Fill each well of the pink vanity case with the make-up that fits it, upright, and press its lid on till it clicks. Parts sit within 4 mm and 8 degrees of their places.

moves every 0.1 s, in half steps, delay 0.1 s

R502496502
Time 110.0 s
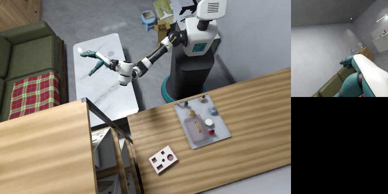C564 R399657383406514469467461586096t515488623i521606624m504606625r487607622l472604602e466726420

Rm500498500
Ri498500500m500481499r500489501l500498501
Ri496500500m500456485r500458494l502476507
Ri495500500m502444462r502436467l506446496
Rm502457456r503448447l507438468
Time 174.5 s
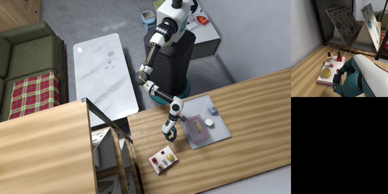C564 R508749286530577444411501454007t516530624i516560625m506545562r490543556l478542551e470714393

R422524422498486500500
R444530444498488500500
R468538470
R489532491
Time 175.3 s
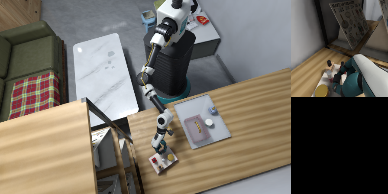C564 R498756276534577445415500448007t516531624i516560625m506545562r490543556l478542551e475718392

hold
R498496506
hold
hold
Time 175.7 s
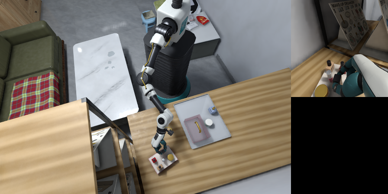C564 R498756276534577445415500448007t516531624i516560625m506545562r490543556l478542551e474718392

hold
hold
R500500504500504502500
R500504504502508502500
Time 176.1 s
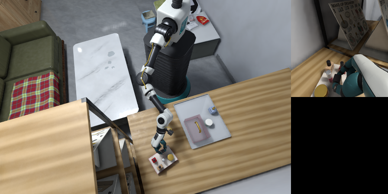C564 R498756276533577445414500449007t516531624i516560625m506545562r490543556l478542551e475719392

R502510504502508502500
R502510504500506500500
R502510504500502500500
R500508504
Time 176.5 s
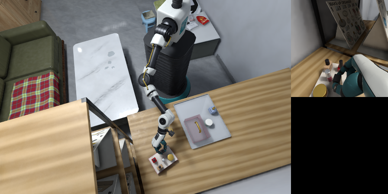C564 R498759276530577444412500452007t516531624i516560625m506545562r490543556l478542551e478722392

R500506504
R500508504
R500508504
R500510504
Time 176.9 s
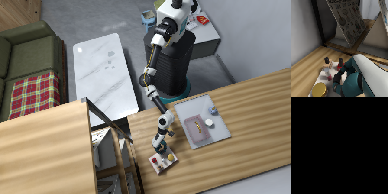C564 R498762276530578445412500452007t516531624i516560625m506545562r490543556l478542551e480723393

R500508504
R500508502
R500506502
R500508504
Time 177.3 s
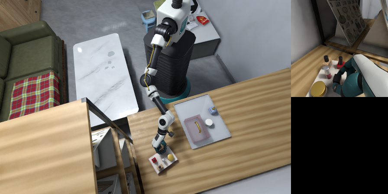C564 R498764276530577445412500452007t516531624i516560625m506545562r490543556l478542551e481725393

hold
R500500504
hold
hold
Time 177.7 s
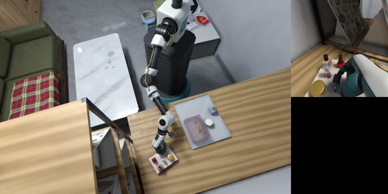C564 R498765276530577445412500452007t516531624i516560625m506545562r490543556l478542551e482725393

hold
hold
hold
hold
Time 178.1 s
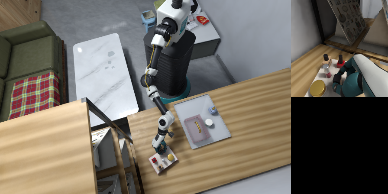C564 R498765276530577445412500452007t516531624i516560625m506545562r490543556l478542551e482725393

R500492502
hold
hold
R500496504
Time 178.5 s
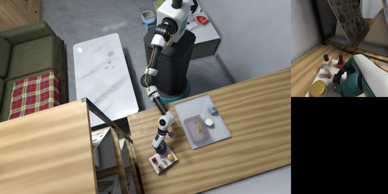C564 R498765276530577445412500452007t516531624i516560625m506545562r490543556l478542551e482725393

hold
Rt501507499i501493498
Rt500501500i500499500
Rt500498500i500502500
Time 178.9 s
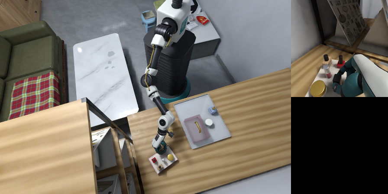C564 R498765276530577445412500452008t516530624i516561626m506545562r490543556l478542551e482725393

R500494504500498500500t500497500i500504500
R500488504t500493500i500509500m500500502r500499501l500499501
R500478504500500500500t500493500i499509500r500499502l501497503
R500462504t499497500i499506500m500500507r500498506l500499504
